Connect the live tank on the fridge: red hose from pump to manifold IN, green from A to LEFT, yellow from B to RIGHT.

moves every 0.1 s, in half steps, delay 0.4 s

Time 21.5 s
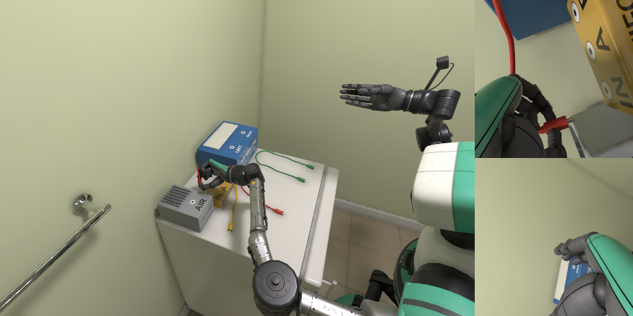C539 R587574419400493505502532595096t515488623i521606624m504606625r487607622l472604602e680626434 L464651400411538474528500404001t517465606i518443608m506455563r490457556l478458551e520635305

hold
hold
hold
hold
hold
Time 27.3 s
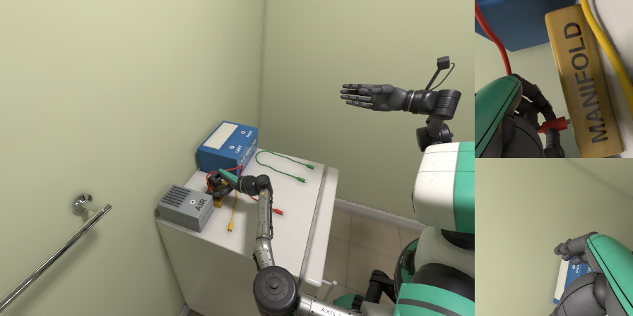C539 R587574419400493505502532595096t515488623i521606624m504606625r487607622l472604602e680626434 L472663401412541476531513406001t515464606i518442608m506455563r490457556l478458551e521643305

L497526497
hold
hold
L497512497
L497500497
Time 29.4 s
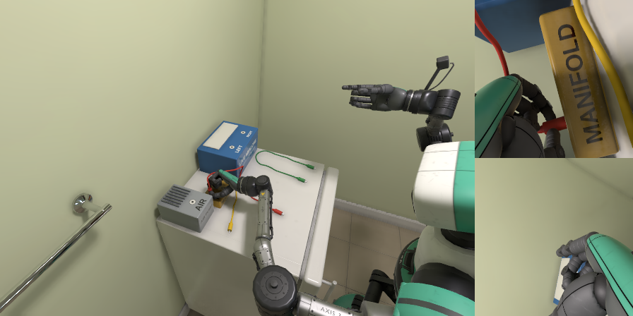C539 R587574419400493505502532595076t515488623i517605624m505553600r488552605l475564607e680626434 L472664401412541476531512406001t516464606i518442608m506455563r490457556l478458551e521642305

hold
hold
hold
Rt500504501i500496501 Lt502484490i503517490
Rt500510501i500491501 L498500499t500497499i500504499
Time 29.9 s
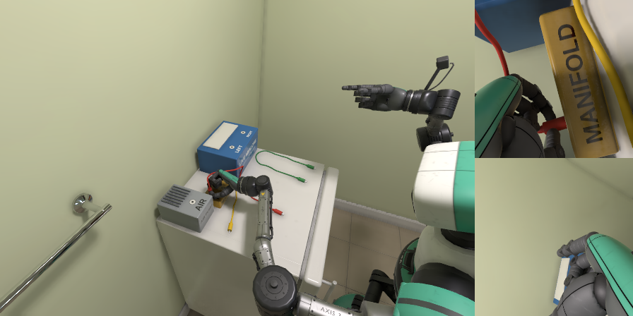C539 R587574420400493505502532595072t515488623i515606624m506544574r490540566l478539560e680626434 L472664401412541476531512406001t516464606i518442608m506455563r490457556l478458551e521642305

Rt500511501i500488501 Lt500501500i499500500
Rt500511500i500487496 Lt500501500i499499500
Rt500510495i500487489 Lt500502499i500499499
Rt500512488i501487483 Lt500503499i500498499
Rt501512483i501489487 Lt501508501i500493499m500501503r500501502l500501502
Rt501510487i501490494 Lt501508501i499492499m500501507r500503504l500501503
Rt501511493i501490499 Lt501504501m500502507r500502506l501502506
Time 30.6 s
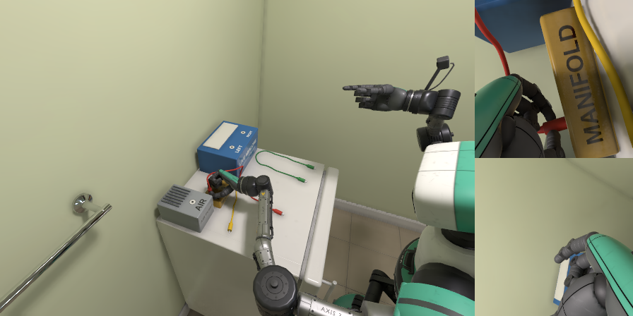C539 R587574419400493505502532595053t515500624i516591624m506544574r490540566l478539560e681626434 L472664401412541476531512406003t515466606i518440609m506455563r490457556l478458551e521642305

Rt500510498i500495500 L501500498t502502500i500499500m500500506r500501503l500501504
Rt500504499i500496499 Li500501500m500500504r500500502l500500503
Ri500498500 Lt501502500m500499503r500500502l500500502
Rt500499500 Lt501502501m500500502
Rt500503500i500499500 Lr500500502
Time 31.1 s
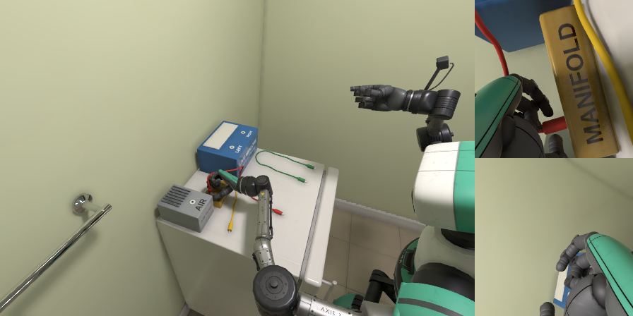C539 R587574420400493505502532595024t517518607i517571608m506544574r490540566l478539560e681626434 L472664401412541476532512406013t516472606i517432607m506457569r490460560l478459554e521642305

Lt501503501r500500502l501500501
Rt501503499i501496498m500500499l501500499 Lr500500502
Rt501500500i500499500m500500501l501500500 Lr500500502
Rt500502499i500498499m499500500 Ll500501501
Rt500501501i500502501m500500501 L501500498
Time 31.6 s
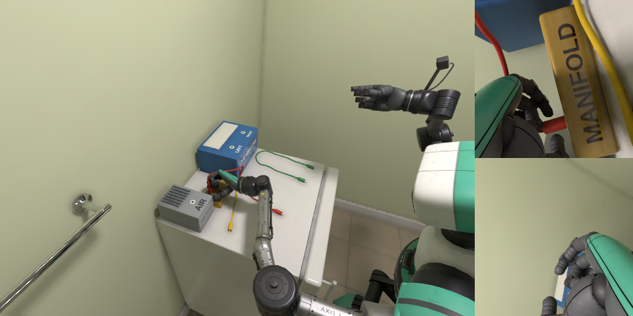C539 R587574420400493505502532595018t517523606i517568608m506543574r490540566l478539560e681626434 L472664401412541476532512406013t517472606i517433608m506457574r490460563l478460558e521642305

L503502500
L507500501t500502500
L516498503
L526492503t499500500
L534488500500502497500t499499500
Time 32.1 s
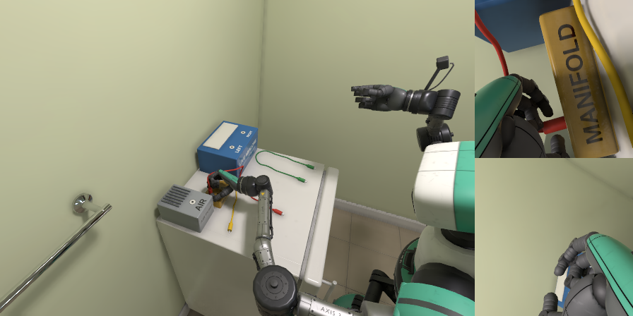C539 R587574420400493505502532595013t517527606i518566607m506543574r490540566l479539560e681626434 L472664401412541476532512406013t518473606i517433608m506457574r490460566l479461559e521642305

L537482487499504494500
L539476465497506487500t500499500
L539470444497508482500
L537464424495510478500e478478424
L535462412493512474500
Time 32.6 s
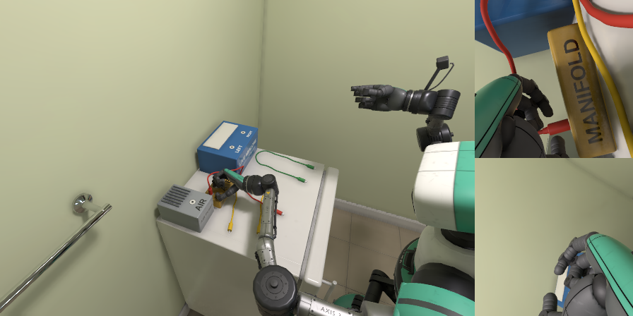C539 R587574419400493505502532595013t517527607i518567608m506543575r490540566l479539560e680626434 L478663402412542477531511405014t517474606i517433608m506457574r490460566l479461560e521642305

L536458407493514471500
L535458405493514468500
L535456405493514468500
L535458405493514471500
L537458403493514471500e509474411
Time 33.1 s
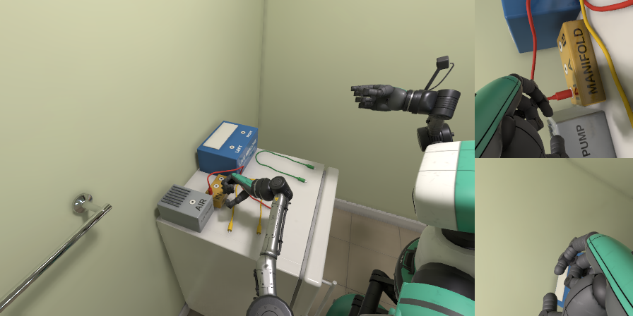C539 R587574419400493505502532595013t517527607i518567608m506543575r490540566l479539560e681626434 L488655384420557483523503403014t517474607i517433608m506457574r490460566l479461560e516638289

L534458403493514468500e515474413
L534458403493514468500e521478419
L535456405492514470500e525480420
L536458407493514471500
L533460413493514471500
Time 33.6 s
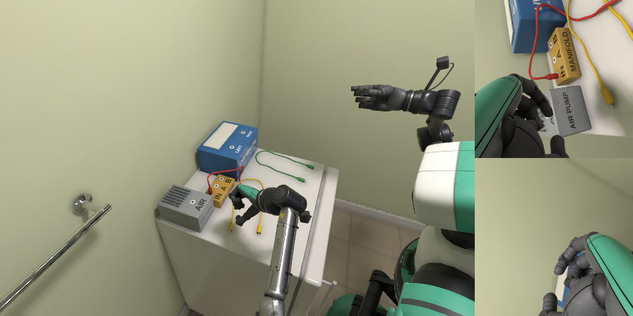C539 R587574419400493505502532595013t517527607i518567608m506543575r490540566l479539560e681626434 L498646362433574489510494401014t517474607i517433608m506457574r490460566l479461560e516633265

L526468425493512474500
L519474443495508481500
L514482462497506487500
L508488478499504492500
hold
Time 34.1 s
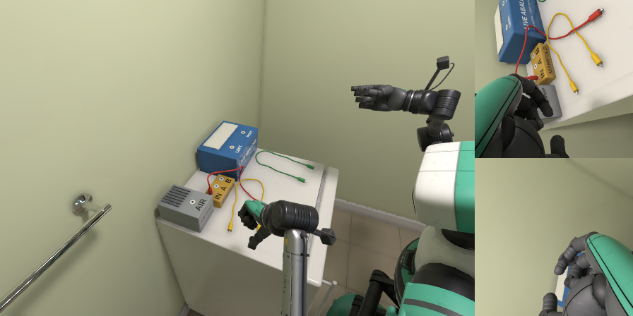C539 R587574419400493505502532595013t517527607i518567608m506543575r490540566l479539560e681626434 L508635336455589492493487401014t517474607i517433608m506457574r490460566l479461560e523629245

hold
L500500500
hold
R500498500
R500492500501498498500
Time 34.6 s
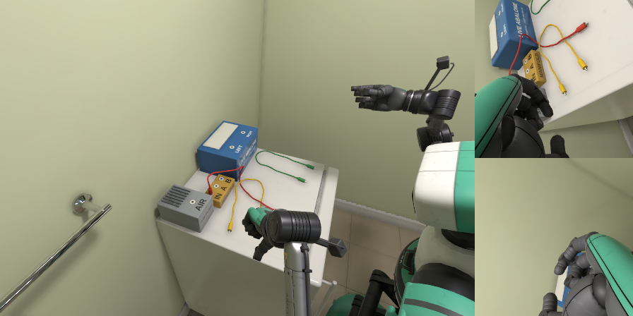C539 R587574419400493505502532595013t517527607i518567608m506543575r490540566l479539560e681626434 L511632329462592493488487402014t517474607i517433608m506457574r490460566l479461560e527628239

R502484501505494497500
R502472501511488493500
R500462503513482490500
R502450504519478487500
R502446504522474487500
R499452504522474487500
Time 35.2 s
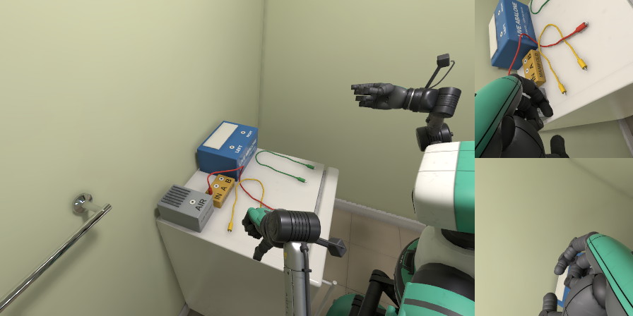C539 R587572419400494503501530595013t517527607i518567608m506543575r490540566l479539560e680626434 L511632329462592492488487402014t517474607i517433608m506457574r490460566l479461560e526628239

R499466504520476485500
R500484503517478488500
R500498503513484490500
R500508503509490495500
R500510500505494497500
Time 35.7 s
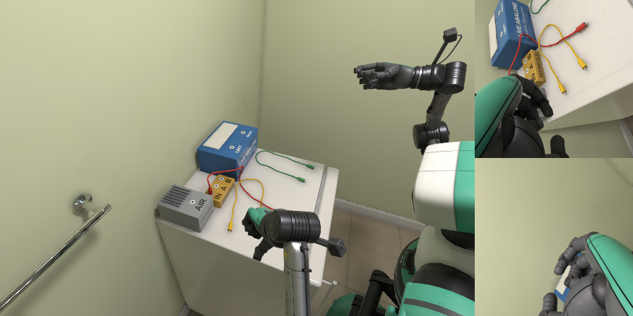C539 R587561420402507482484515598013t517527607i518567608m506543575r490540566l479539560e676624435 L511632329462592492488487402014t517474607i517433608m506457574r490460566l479461560e526628239

hold
R500502500501498498500
hold
hold
hold
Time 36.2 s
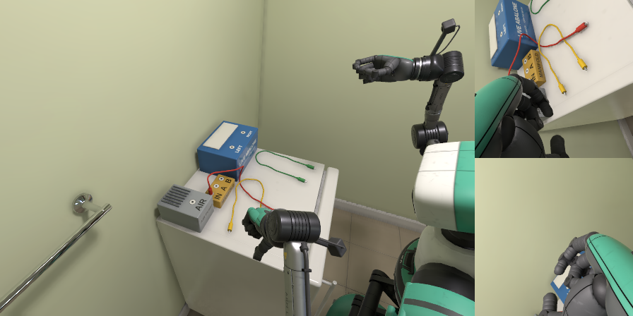C539 R587560420406517471472506596013t517527607i518567608m506543575r490540566l479539560e676624435 L511632329462592492488487402014t517474607i517433608m506457574r490460566l479461560e526628239

R502496501497500503500
R505492507489500507500
R508486512483500512500
R513478519473500517500
R515472526465500520500
R521466534458500525500
